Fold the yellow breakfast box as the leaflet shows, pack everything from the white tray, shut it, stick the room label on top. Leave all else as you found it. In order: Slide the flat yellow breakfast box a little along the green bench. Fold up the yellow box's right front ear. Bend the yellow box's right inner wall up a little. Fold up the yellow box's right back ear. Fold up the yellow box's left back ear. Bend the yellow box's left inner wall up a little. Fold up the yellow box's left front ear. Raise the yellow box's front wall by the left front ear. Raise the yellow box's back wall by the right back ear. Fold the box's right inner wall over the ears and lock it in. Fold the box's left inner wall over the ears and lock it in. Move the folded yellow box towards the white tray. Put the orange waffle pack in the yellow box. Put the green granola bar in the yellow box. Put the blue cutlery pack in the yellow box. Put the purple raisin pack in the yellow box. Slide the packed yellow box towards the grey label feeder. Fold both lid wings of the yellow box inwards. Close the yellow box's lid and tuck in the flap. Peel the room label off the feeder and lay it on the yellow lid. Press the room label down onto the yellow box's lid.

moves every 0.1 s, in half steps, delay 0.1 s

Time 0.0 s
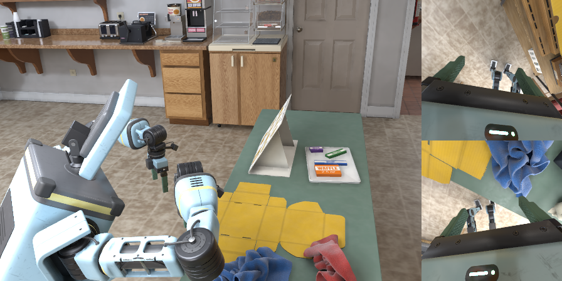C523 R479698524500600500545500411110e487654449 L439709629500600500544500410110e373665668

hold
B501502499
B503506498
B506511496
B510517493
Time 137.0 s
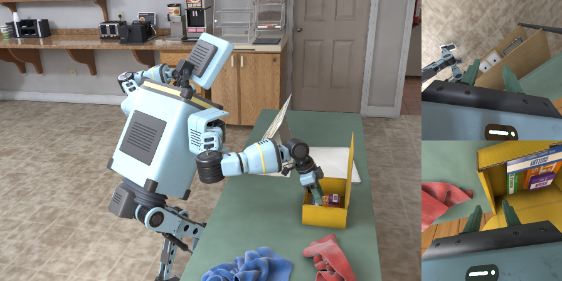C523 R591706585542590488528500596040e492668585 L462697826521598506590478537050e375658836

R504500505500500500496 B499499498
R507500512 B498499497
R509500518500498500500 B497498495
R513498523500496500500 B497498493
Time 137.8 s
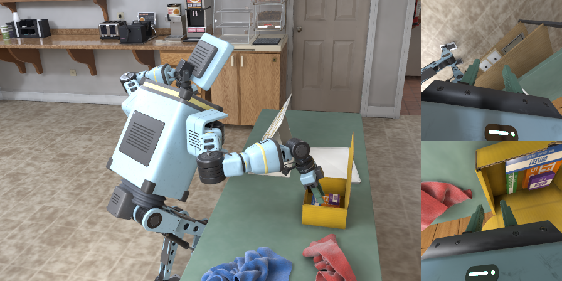C523 R592706586542590488528500596036e493666581 L466697823521598506592478533050e379658835

R526498551500494500500 B492495485
R529498556500494500500 B492494483
R533500559500492500500 B491494482
R535500562500492500500e548500504 B490493481
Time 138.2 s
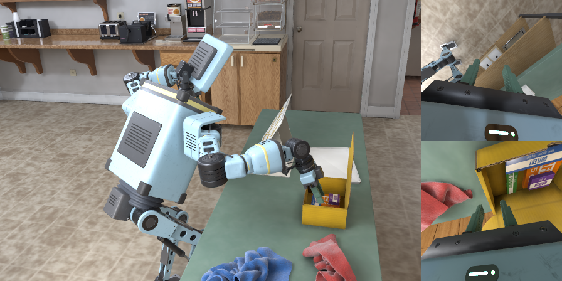C523 R591706586542590488528500596036e494666574 L471697817522598505593478529050e384658834

R534498567500492500500e554504506 B490493481
R536498571500492500500e556500507 B490493480
R539500575500492500500e559498509 B489493478
R539500578500490500500e561500510 B488492477
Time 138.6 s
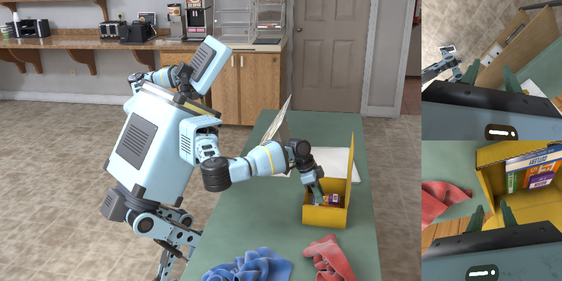C523 R592706586542590488528500596036e497666567 L476697810522598503595478523050e391658831

R541498579500490500500e564500512 B488492477
R542498580498490499500e568502515 B488492477
R543500583498490499500e572508518 B488492476
R543500583500490500500 B488491476
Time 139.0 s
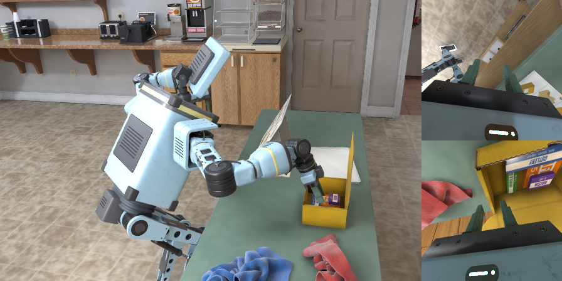C523 R592706586542590487528500596036e500666559 L482697800522598502596478517050e398658828

R541500581500490500500 B487491476
R541500581500490500500 B487492476
R541496581500490500500 B488492476
R541498581500490500500 B488492476
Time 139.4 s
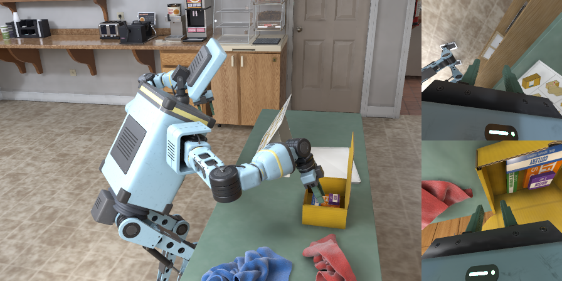C523 R592706586542590488528500596036e504667552 L488697790522598500597478509050e406657824

R541500579500490500500 B488492477
R539500575500492500500 B489492477
R537498574500492500500 B489493478
R538500572500492500500 B489493479
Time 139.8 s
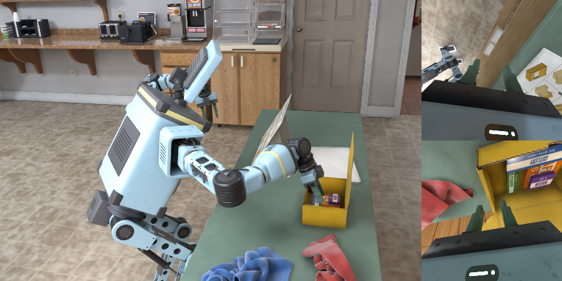C523 R591706586541590488528500596036e507668548 L493697780522598499597478503050e414657820

R536498568501492498500 B490493480
R533498561501492498500 B491493481
R530500559500492500500 B491494483
R529500556498494499500 B491495484
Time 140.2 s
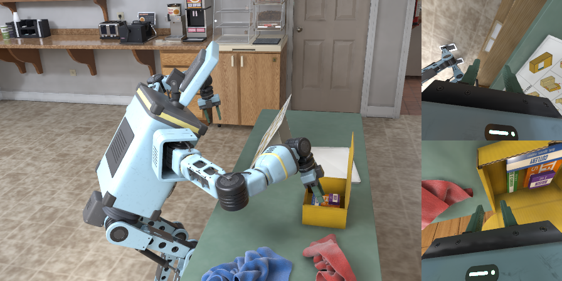C523 R592706585542590488528500596036e509670545 L496697772522598497597478497050e420657816

R526498551498494499500 B492495485
R523498545500494500500 B493495486
R522500539 B494496488
R519500532500496500500 B495496490
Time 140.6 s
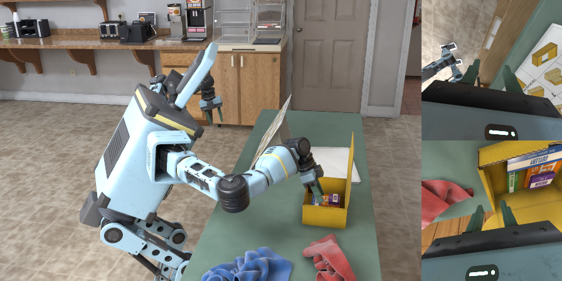C523 R591706585542590488528500596036e510671544 L498697766522598496597478492050e424657813

R514500529 B496497492
R511500522500498500500 B497498494
R510500517500498500500 B498498495
R507500512 B498499497
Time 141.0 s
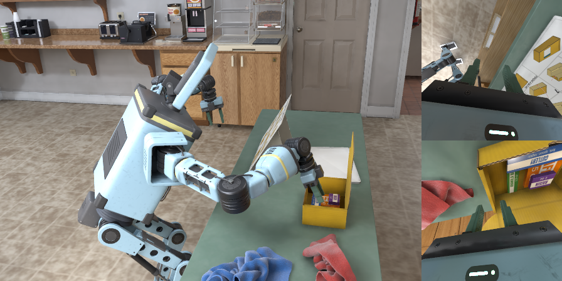C523 R591706585541590488528500596036e511672544 L499697762522598496597478490050e427657811

hold
R499500504 B500499499
R502498511500498500500 B500498497
R505500518 B499497495
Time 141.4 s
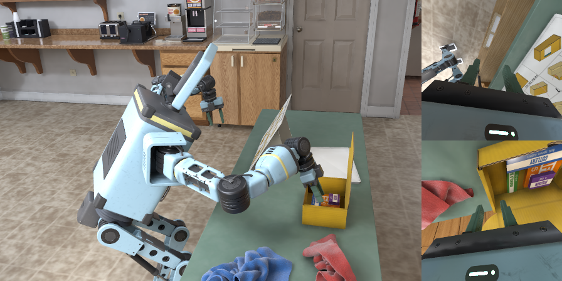C523 R591706586542590487528500596036e511672544 L500697761522597495597478490050e427657811

R506500523500498500500 B499496493
R507500532500496500500 B499494491
R511500541500494500500e521492519 B498493490
R514500546500494500500e525494524 B498492488
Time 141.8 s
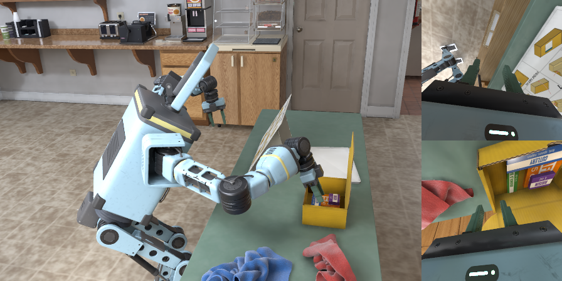C523 R591706586542590488528500596036e511673544 L502697757522597495597478487050e430657809

R513498552500496500500 B497491486
R515498559500494500500 B497490484
R517502565500492500500 B497488483
R518500570500492500500 B497487482
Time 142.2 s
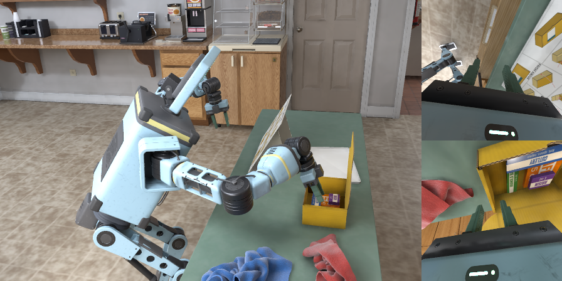C523 R591706586541590488528500596036e513672542 L506697749521597494596478483050e436658804

R518500573500492500500 B497487480
R519500578499492497500 B496487479
R520498584499492497500 B496486478
R519498586500492500500 B496485478
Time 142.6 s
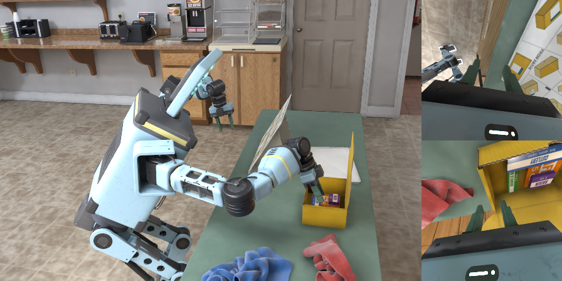C523 R591707586542590488528500596036e514672541 L511697738521598493595478477050e445658797

R522500585500490500500 B496485477
R522502588500490500500e534492560 B496484476
R523498591500490500500 B496484476
R523498591500490500500 B496484476
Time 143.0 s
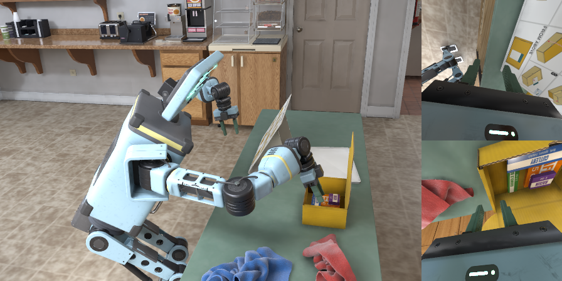C523 R591706585542590487528500596036e514672540 L516697724520598491593478471050e454658788

R521500590500490500500 B495485476
R521498590501490498500 B495485476
R521498590501492498500 B496485477
R521500587500492500500 B496485477
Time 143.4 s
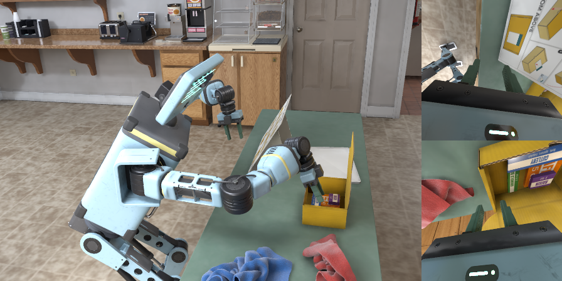C523 R591706585542590488528500596036e513671541 L520697710520598490591478464050e463658778

R521502582500490500500 B496485478
R519500578498490499500 B497486479
R517498575498492499500 B497487480
R519498571500494500500 B497487481
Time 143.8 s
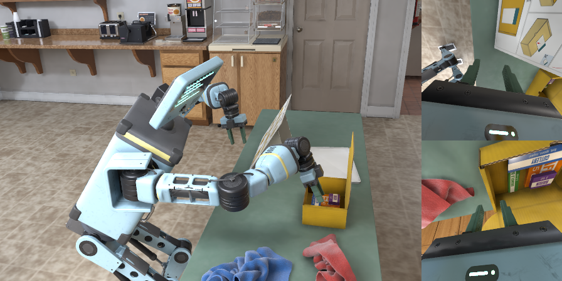C523 R591706585542590487528500596036e510670543 L523697696519598489588478458050e471658768

R518498566501494498500 B497488482
R514498561501494498500 B497489484
R513500555500494500500 B497490485
R512500550500494500500 B498492487
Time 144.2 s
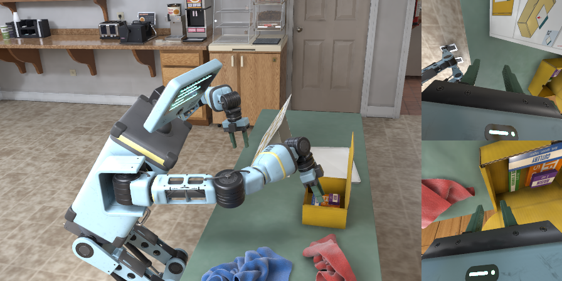C523 R591706585541590488529500596036e507668547 L525697685518598488586478453050e476658759

R511500541 B498493489
R510500536498496499500 B498494491
R508500527 B499495493
R505500518501498498500 B499496494
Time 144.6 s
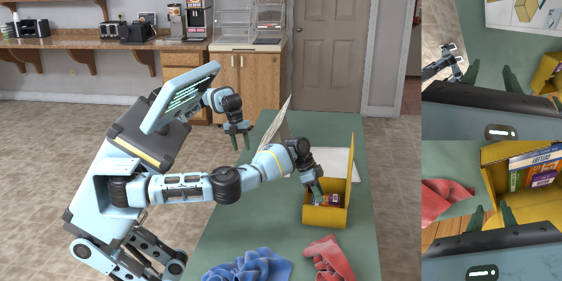C523 R591706585542590487529501596036e504667550 L525697679518598487584478451050e480658754

R504500512
R501500506
hold
hold
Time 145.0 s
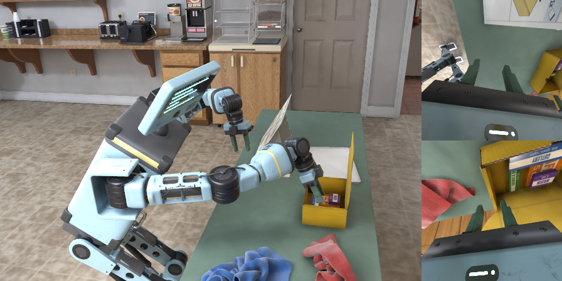C523 R591706585542590488529500596036e503667551 L526697677518598487584478450050e481658752

hold
hold
R496534502
R495568504500500500494
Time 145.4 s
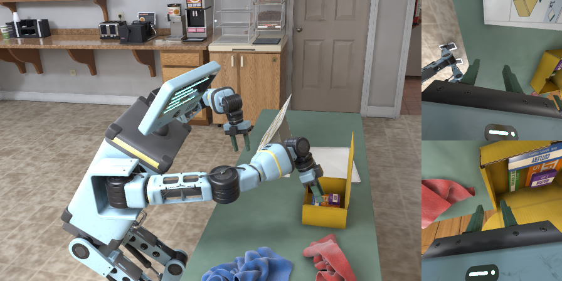C523 R591707585542590488529500596036e503667551 L526697677518597487584478450050e480658752

R496584502
R500574500
R500546500
R500516500
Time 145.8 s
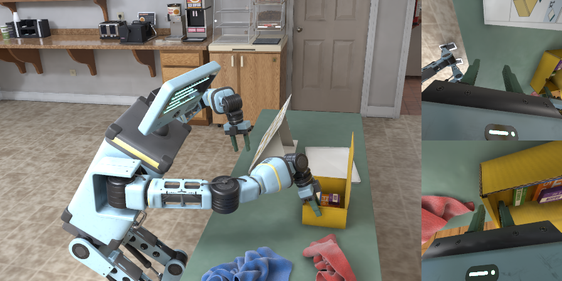C523 R590723585542590488529500596030e503675550 L526697677518598487584478450050e480658752

hold
R500500500499500502493
R500500500
hold
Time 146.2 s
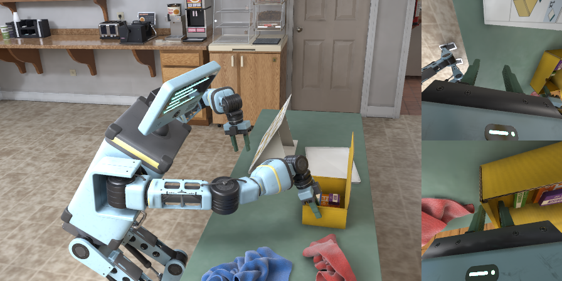C523 R590724585541590487529500596024e503676550 L526697677518597487584478450050e480658752

R498500499500500500493
hold
R500500500500500500494
hold
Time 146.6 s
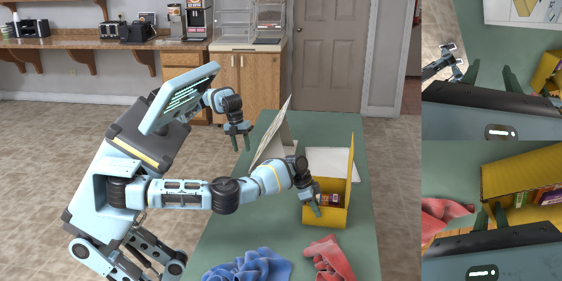C523 R590724585541590487529500596011e503676550 L526697677518597487584478450050e480658752

R500500500500500500497
hold
hold
R496500499
R469500496500498500497
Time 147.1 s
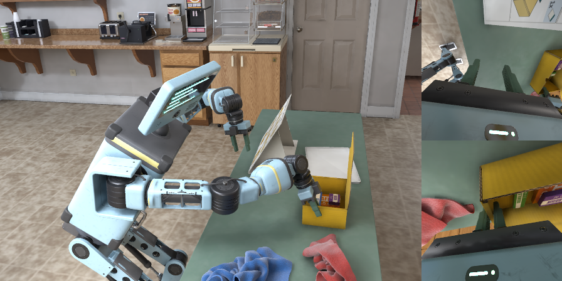C523 R590724585542590488529500596009e503676550 L526697677518597487584478450050e480658752

R439502490500494500500
R422502486500492500500
R419502484500494500500
R425504475499494502500
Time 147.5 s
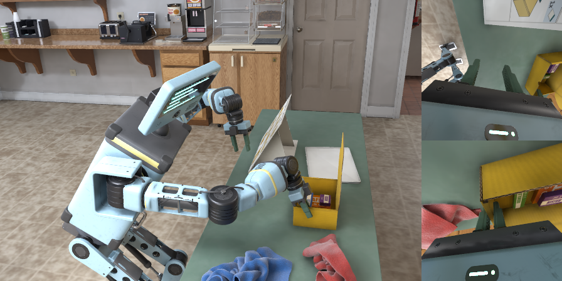C523 R579724584542590489526500597009e501678536 L526697677518597487584478450050e480658752

R433504464499494502500
R441504452
R446504441500496500500
R450504435499494502500
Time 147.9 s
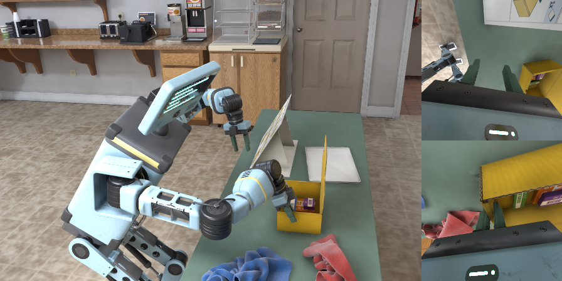C523 R564723577543590491522500598009e495680520 L526697678518597487584478450050e480658752

R450506432499494502500
R450506432
R452506436499496502521
R469506457
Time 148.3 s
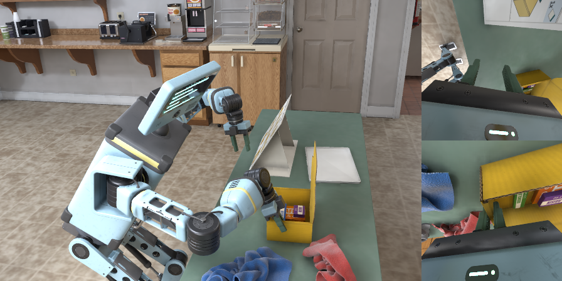C523 R553723563543590492519500598009e485681505 L526697678518597487584478450050e480658752

hold
hold
R502496501500500500500
R500474500
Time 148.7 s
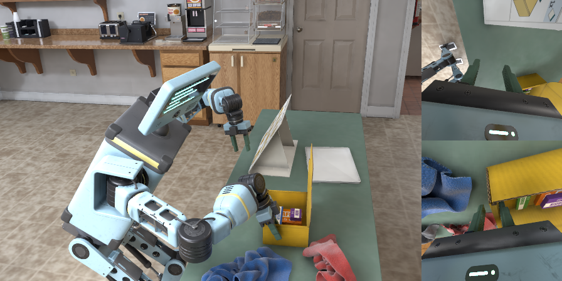C523 R549724557543590492517500599030e481682499 L526697677518597487584478450050e480658752

R500448500
R499434502
R499436502e504462501
R500458500
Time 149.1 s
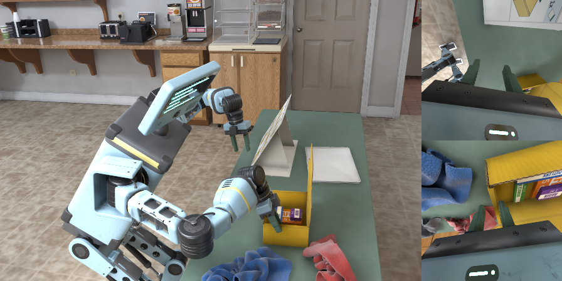C523 R549715557543590492517500598030e482677500 L526697677518597487584478450050e480658752

hold
hold
hold
hold
hold
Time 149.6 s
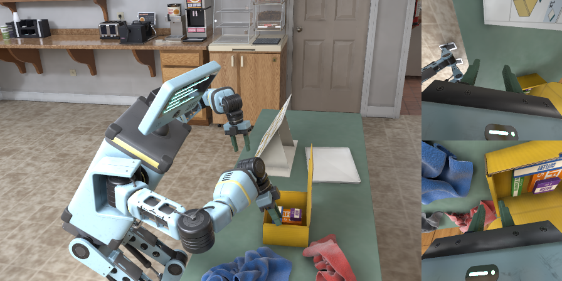C523 R549710557543590492517500598030e482674500 L526697677518598487584478450050e480658752

R502500501
hold
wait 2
R504488481503472499520 L535498478495496507500
R507476461504442498500 L570494454489490512500
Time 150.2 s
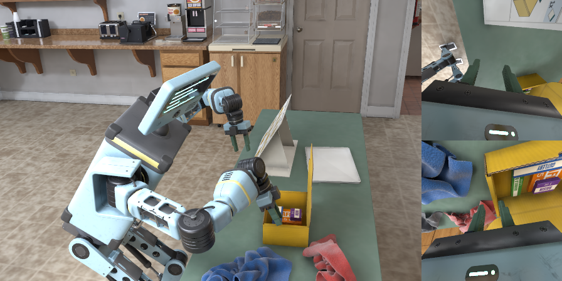C523 R549710557543590492517500598030e482674500 L526697677518597487584478450050e480658752

R511472449505432496500 L585492442488488514500
R509472451506432495500 L584492444488490514500
R509468455506430495500 L585492447487490513500e561480442
R510468456503430495500 L585492447487488513500
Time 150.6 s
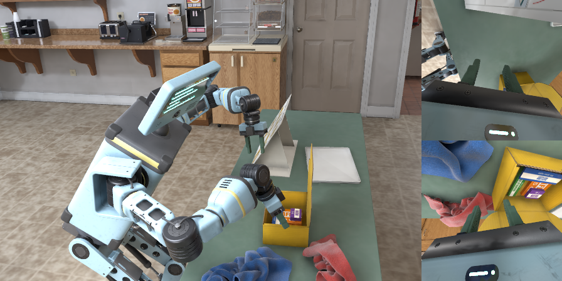C523 R551704548543589515471497596050e472674490 L542696666509598480589483458050e495654742

R522472457503432495500 L584492444487488513500
R533476459505432496500 L583494445488490514500
R541480465503436495500 L580494450489490512500
R546480468503440495500 L573494453488490511500
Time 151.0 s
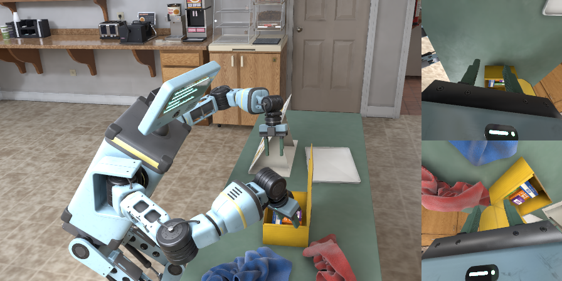C523 R555698538531587538428496569050e471674489 L560694654500596471594490467050e508652727

R542484473502448497500 L561494460489490509500
R534486479501460496500 L550494469493492507500
R528490480501466496500 L541494475494494505500
R526490479501468496500 L540494474494494505500
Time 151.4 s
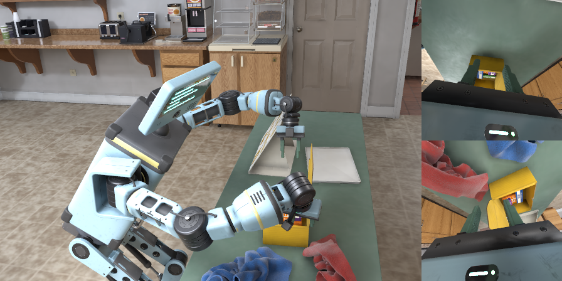C523 R564695532516585550407496537050e482670500 L574693645494593464596496474050e516653712

R520492485499474497500 L542496473494494505500
R510496492 L544496472494494505500
R504500498 L544496472494494505500
L544494472494496505500
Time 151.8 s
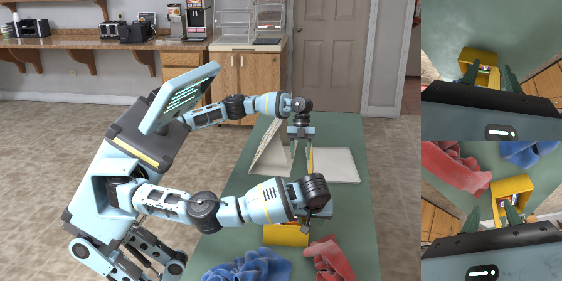C523 R568693529508585553402498519050e489665510 L583692639491591459598499478050e521654700

L532496478495496504500
R500500500500500500500
L503500499
L501500503500500500500
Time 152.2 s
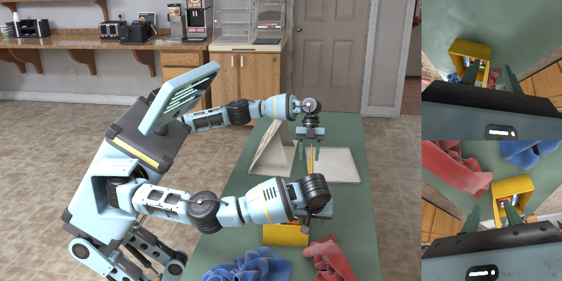C523 R568693529508585552402498519050e490665510 L589691634489589456598502481050e523655686

hold
L501500498
hold
R500500500500500500496 L500500500500500500496
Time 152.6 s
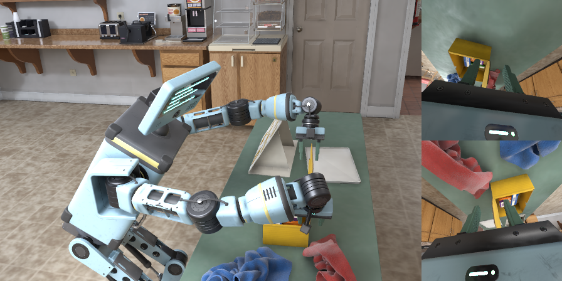C523 R568693529508585552402498519050e489665510 L589691635489589456598502481050e523655685

R504506519500502500500 L495506482494498501500
R508516549500504500500 L488518450486498503496
R509524562500504500496 L485526441484500502500
R509524554 L489526449492500502496
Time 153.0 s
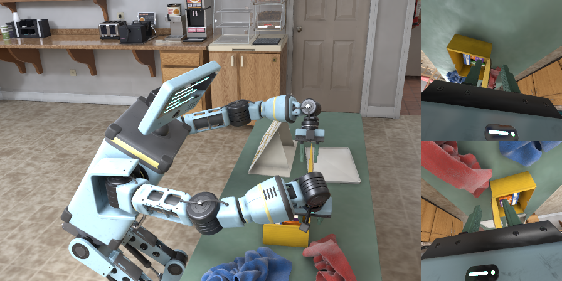C523 R569695534509585552402498521046e490667510 L588693630489587452598502481042e524657686

R506516533500500500496 L494516467
R503508514 L497508483500500500496
R501502503500500500496
L500500500500500500496
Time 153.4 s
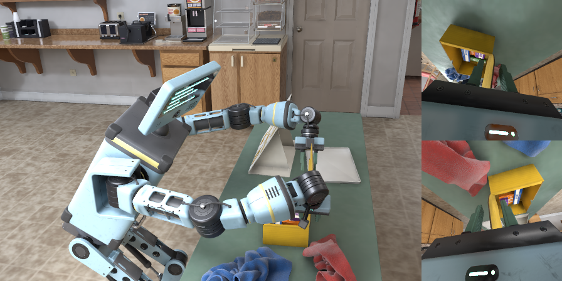C523 R570698542510585552402498522038e490670511 L586697622488585448598502481034e524660686

R500498500500500500496
L500500500500500500496
R500500500500500500496
L502498501500500500496
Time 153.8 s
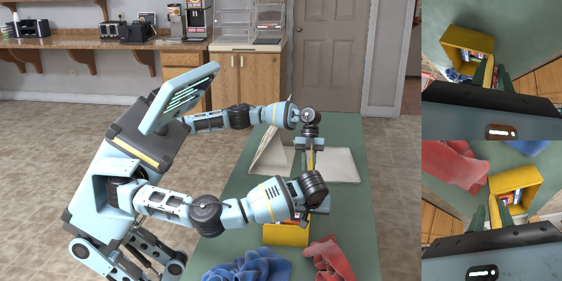C523 R570698542510585552402498522030e490670511 L586697622488585448598502481026e524660685

R500500500500500500496
L500500500500500500496
R500500500500500500496
L500500500500500500496
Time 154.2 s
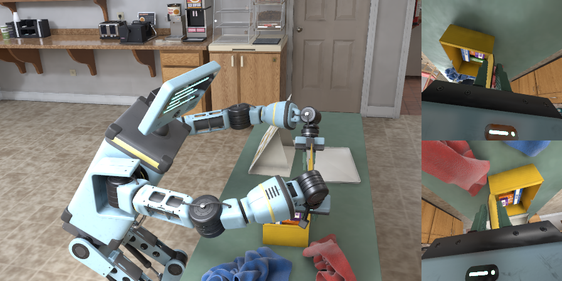C523 R570698542510585552402498522022e490670511 L586696622488585448598502481018e524660685

R500500500500500500496 L500500500
L498500499500500500496e497492505
R500500500500500500496
L502500501500500500497
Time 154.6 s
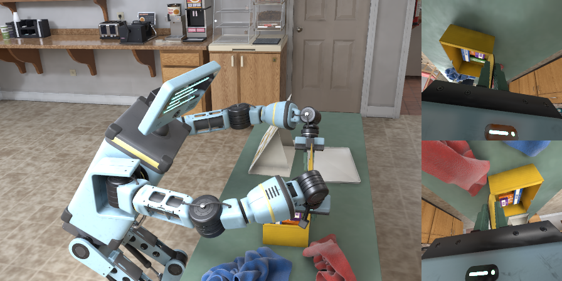C523 R570698542509585552402498522014e490670511 L586697622488585448598502481010e524659686

R500500500500500500497
L500500500500500500497
R500500500500500500497
hold
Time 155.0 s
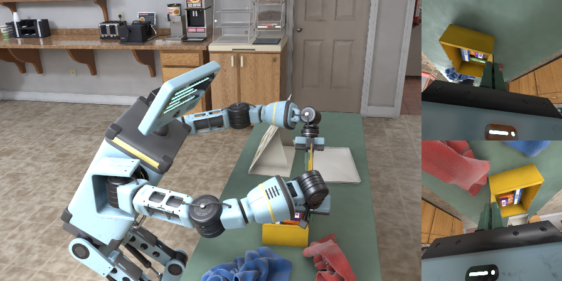C523 R570698542510585552402498522004e491670511 L586697622488585448598502481002e524659685

R496500502500512500500 L494500501500488500500
R487500505500530500500 L486500503500470500500
R480500508500540500500 L477500501500460500505
R475502512500550500505e451512440 L472500498500450500500
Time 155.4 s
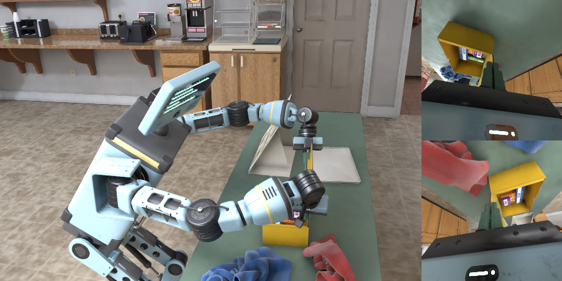C523 R569698542515585550405498532002e487671506 L585697622494585448600502492002e523658693

R473502515501560503500 L468498493502438501500e472458566
R472502520501566503500 L466498489501434503500e471444546
R476502525498564503500 L467498485502436501500e477446523
R480504525498562503500 L471498482502436501500e482446502
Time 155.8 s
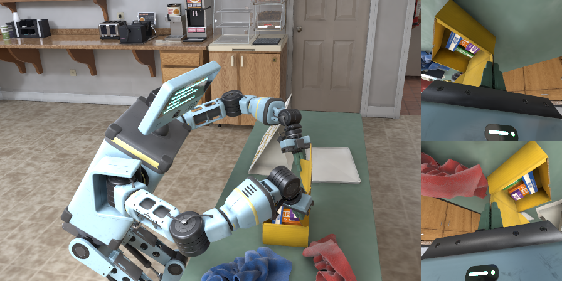C523 R564698546536585539427499569003e477673495 L578696621517585451594501535002e518650707

R484504528499560502500 L475498480500438500500e485442483
R485506529499560502500e510500510 L475498476501440498500
R487506530498560499500e521502519 L476498474499440497500
R489510531499558494500 L479502474497440493500e504478455
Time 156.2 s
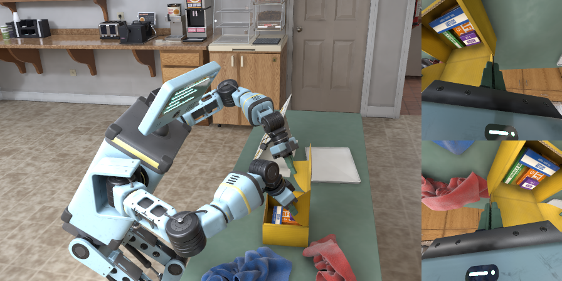C523 R560698551550585518466500594003e476672494 L572697618538585464568500574002e514638704

R489512531498556492500 L480506472497442491500e519514457
R494512530500556490500 L483506472495444489500e521516449
R497514529500554490500 L488506472493448488500
R494520520499538480500 L486512481492462480500
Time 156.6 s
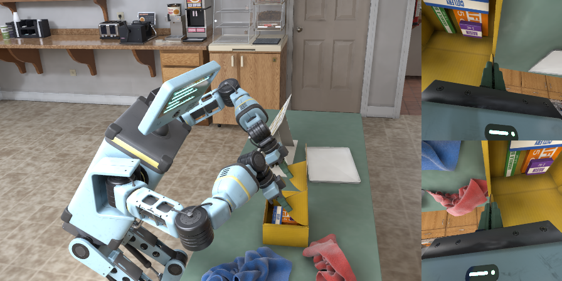C523 R557698558559580494509500600003e482671500 L568698613557581483529499596002e516636694

R486532510495516465500 L481522492492482466500
R482540502492504456500 L478530500493496454500
R483546500489502452500 L480536501492500448500
R487540501490502462500e490538493 L486530500492502458500e514528476
